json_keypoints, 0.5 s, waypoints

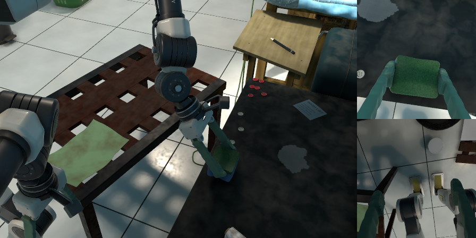R 337 53 61, -7 0 -100, 0 -100 0, 124. L 614 398 51, 58 1 -81, 2 -100 0, 76. Camera 765 -219 751, -31 68 -66, 91 41 -1
{"right": {"points": [345.0, 53.4, 180.7, 337.0, 125.4, 61.0, 337.1, -18.6, 61.0]}, "left": {"points": [544.3, 396.9, 148.6, 614.7, 350.3, 50.7, 613.1, 446.3, 50.9]}}

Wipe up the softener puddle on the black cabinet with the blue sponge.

{"right": {"points": [345.1, 53.2, 180.6, 337.1, 125.3, 61.0, 337.2, -18.7, 60.8]}, "left": {"points": [526.5, 356.0, 123.7, 596.4, 309.4, 25.7, 595.0, 404.5, 25.6]}}
